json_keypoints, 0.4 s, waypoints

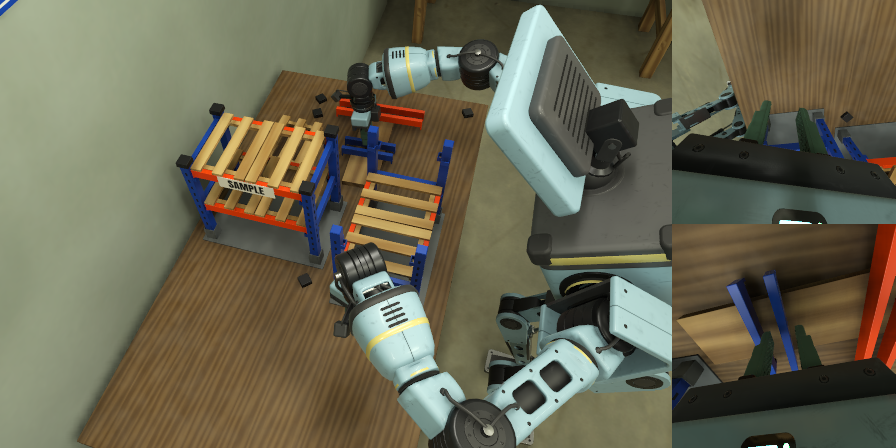R 640 -355 59, -11 0 -99, 3 -100 0, 30. L 475 301 233, 0 1 -100, 94 -35 0, 35. Base. Camera 353 724 1198, 20 -54 -82, -95 -30 -4
{"right": {"points": [653.2, -354.9, 178.5, 639.3, -330.3, 59.3, 641.1, -380.2, 59.2]}, "left": {"points": [475.3, 300.0, 352.6, 501.0, 291.2, 232.6, 449.8, 310.1, 232.7]}, "base": [0.0, 0.0, 0.000]}

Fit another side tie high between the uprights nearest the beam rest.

{"right": {"points": [653.4, -355.2, 156.6, 639.6, -330.4, 37.4, 641.2, -380.3, 37.3]}, "left": {"points": [475.6, 300.3, 353.0, 501.2, 291.4, 233.0, 450.0, 310.4, 233.1]}, "base": [0.1, 0.0, 0.000]}
